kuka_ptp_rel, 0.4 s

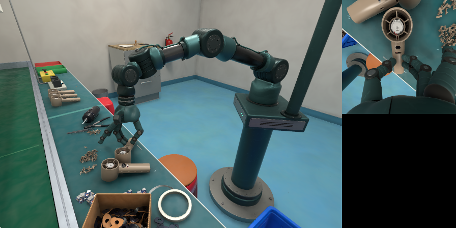R joints -31 66 45 -20 62 47, 665 473 45, -1 18 -98, 100 5 0, 12, tips 0 -16 144, 35 95 135, 12 14 146, -12 14 146, -35 95 135. Camera 438 993 446, 11 -88 -46, -99 -13 1

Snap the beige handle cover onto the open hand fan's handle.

PTP_REL {A1 0.09, A2 -0.37, A3 -0.02, A4 -0.30, A5 0.37, A6 0.24}
GRIP(6.8)
